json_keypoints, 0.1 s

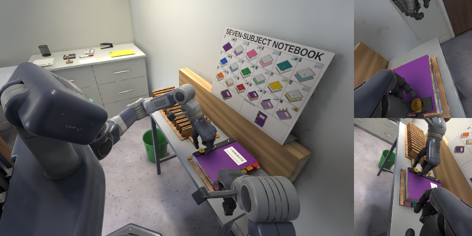R 368 -147 115, 0 0 -100, 46 89 0, 19, tips 17 24 106, 17 70 108, 6 44 74, -10 41 66, -21 39 60. L 454 75 63, 0 0 -100, -31 95 0, 19, tips 15 -23 124, 15 -71 126, 7 -44 71, -10 -41 63, -21 -40 57. Base. Camera 133 -320 594, 37 71 -60, 88 -47 -1
{"right": {"points": [368.1, -146.8, 234.8, 359.6, -164.3, 114.8, 377.3, -130.1, 114.7], "thumb": [17.2, 23.6, 106.5], "index": [17.3, 70.4, 107.7], "middle": [6.3, 43.8, 73.9], "ring": [-9.8, 40.6, 65.9], "little": [-21.2, 38.7, 59.7]}, "left": {"points": [453.8, 75.2, 183.3, 447.8, 93.7, 63.3, 460.0, 56.7, 63.3], "thumb": [15.0, -23.2, 124.2], "index": [15.5, -70.5, 125.8], "middle": [6.5, -43.8, 70.7], "ring": [-9.8, -41.0, 63.1], "little": [-21.3, -40.1, 56.9]}, "base": [0.0, 0.0, 0.000]}

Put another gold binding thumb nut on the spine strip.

{"right": {"points": [368.1, -146.7, 234.6, 359.6, -164.1, 114.6, 377.2, -130.1, 114.5], "thumb": [17.2, 23.7, 106.4], "index": [17.2, 70.5, 107.6], "middle": [6.3, 43.8, 74.0], "little": [-20.9, 38.6, 59.7]}, "left": {"points": [453.7, 75.1, 183.4, 447.6, 94.2, 63.4, 460.1, 56.1, 63.4], "thumb": [15.2, -23.3, 124.2], "index": [15.4, -71.6, 125.7], "middle": [6.5, -43.8, 72.7], "ring": [-9.8, -41.0, 65.1], "little": [-21.4, -39.1, 58.6]}}
